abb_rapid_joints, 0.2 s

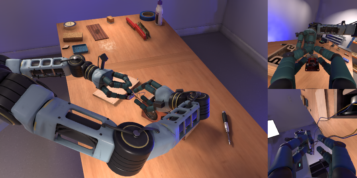R joints 18 74 -27 72 -29 88 -90, 441 -371 166, 14 95 -29, -24 -25 -94, 23, tips 19 -19 131, 19 20 131, -19 19 131, -19 -19 131. L joints 46 -13 -63 60 -67 36 -155, 421 -325 184, -8 -99 -7, -97 6 23, 4, tips 19 11 129, 19 -9 129, -19 -23 132, -19 22 132. Torso joints 736. Camera -202 -676 779, 68 35 -64, 47 -88 2
T_ROB_R: MoveAbsJ [18.2,74.3,-26.7,72.3,-29.2,88.2,-90.5], vmax, fine, tool0;
T_ROB_R: g_MoveTo 22.8;
T_ROB_R: Set_thumb [18.6,-19.4,130.9];
T_ROB_R: Set_index [18.6,19.6,131.1];
T_ROB_R: Set_middle [-18.6,19.5,131.3];
T_ROB_R: Set_ring [-18.6,-19.3,130.6];
T_ROB_L: MoveAbsJ [46.2,-12.9,-62.6,59.9,-67.1,35.9,-154.6], vmax, fine, tool0;
T_ROB_L: g_MoveTo 4.0;
T_ROB_L: Set_thumb [18.6,11.3,129.2];
T_ROB_L: Set_index [18.6,-8.9,128.7];
T_ROB_L: Set_middle [-18.6,-22.6,131.8];
T_ROB_L: Set_ring [-18.6,22.5,132.0];
Set_torso [736.4];

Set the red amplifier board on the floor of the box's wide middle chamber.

T_ROB_R: MoveAbsJ [17.7,74.2,-26.9,74.5,-29.6,86.1,-89.9], vmax, fine, tool0;
T_ROB_R: g_MoveTo 23.3;
T_ROB_R: Set_thumb [18.6,-19.6,131.0];
T_ROB_R: Set_index [18.6,20.0,130.8];
T_ROB_R: Set_middle [-18.6,19.3,130.6];
T_ROB_R: Set_ring [-18.6,-19.6,130.6];
T_ROB_L: g_MoveTo 4.1;
T_ROB_L: Set_thumb [18.6,11.2,129.2];
T_ROB_L: Set_index [18.6,-9.7,128.8];
T_ROB_L: Set_middle [-18.6,-9.0,127.8];
T_ROB_L: Set_ring [-18.6,8.3,127.9];
